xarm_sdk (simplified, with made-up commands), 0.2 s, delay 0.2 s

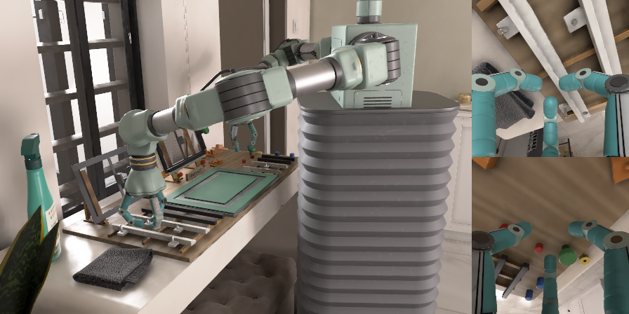R 409 -389 59, -1 0 -100, -34 -94 0, 51, tips 0 -34 147, 29 17 147, -29 17 147. L 577 317 51, 0 0 -100, -36 -93 0, 23, tips 0 20 133, 17 -10 132, -17 -10 132. Base. Camera 277 1267 504, 9 -96 -28, -100 -8 -3
right.set_servo_cartesian([409.1, -388.7, 59.3, 180.0, 0.3, -19.6])
right.set_gripper_position(307)
right.move_thumb(0.0, -34.0, 146.7)
right.move_index(29.1, 16.7, 146.8)
right.move_middle(-29.1, 16.7, 146.8)
left.set_servo_cartesian([577.4, 317.1, 51.0, -180.0, 0.2, -20.8])
left.set_gripper_position(138)
left.move_thumb(0.0, 19.9, 132.6)
left.move_index(16.9, -9.5, 132.0)
left.move_middle(-16.9, -9.5, 132.0)
base.move(0.0, 0.0, 0.0)

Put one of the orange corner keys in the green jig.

right.set_servo_cartesian([425.3, -358.9, 62.2, 180.8, 1.1, -45.6])
right.move_thumb(0.0, -33.6, 146.2)
right.move_index(29.2, 16.6, 146.7)
right.move_middle(-29.3, 16.6, 146.7)
left.set_servo_cartesian([577.8, 317.8, 50.5, -180.0, 0.2, -20.8])
left.set_gripper_position(140)
left.move_index(17.2, -9.7, 132.2)
left.move_middle(-17.2, -9.7, 132.2)
base.move(0.0, 0.1, 0.0)
